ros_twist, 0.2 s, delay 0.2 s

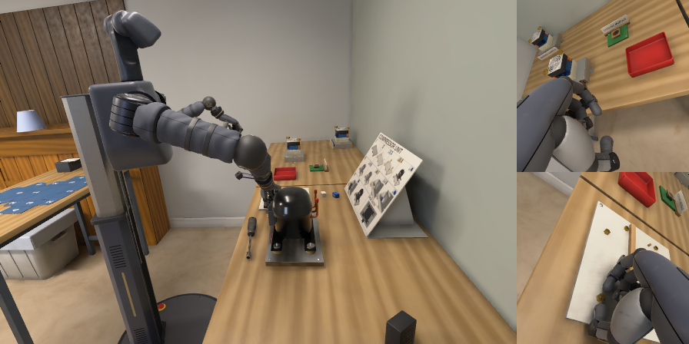R 486 15 6, 0 0 -100, 54 84 -1, 9, tips 17 30 106, 17 65 108, 7 43 75, -10 40 66, -21 39 59. L 430 480 232, 0 0 -100, -100 0 0, 17, tips 17 -24 107, 17 -70 108, 6 -43 74, -10 -40 66, -21 -39 59. Base. Camera 219 -1053 538, 20 92 -32, 97 -24 -8

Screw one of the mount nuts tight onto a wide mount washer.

right_twist: {linear: {x: 0.002, y: -0.004, z: 0.000}, angular: {x: 0.01, y: -0.01, z: 0.04}}
right_gripper: {position: 0.006}
right_thumb: {thumb_x: 0.000, thumb_y: 0.024, thumb_z: 0.003}
right_index: {index_x: 0.001, index_y: -0.022, index_z: -0.001}
right_middle: {middle_x: 0.000, middle_y: 0.000, middle_z: 0.000}
right_ring: {ring_x: 0.000, ring_y: 0.000, ring_z: 0.000}
right_little: {little_x: 0.000, little_y: 0.000, little_z: 0.000}
left_twist: {linear: {x: 0.000, y: 0.000, z: 0.000}, angular: {x: 0.00, y: 0.00, z: 0.00}}
left_gripper: {position: 0.017}
left_thumb: {thumb_x: 0.000, thumb_y: 0.000, thumb_z: 0.000}
left_index: {index_x: 0.000, index_y: 0.000, index_z: 0.000}
left_middle: {middle_x: 0.000, middle_y: 0.000, middle_z: 0.000}
left_ring: {ring_x: 0.000, ring_y: 0.000, ring_z: 0.000}
left_little: {little_x: 0.000, little_y: 0.000, little_z: 0.000}
cmd_vel: {linear: {x: 0.000, y: 0.000}, angular: {z: 0.00}}
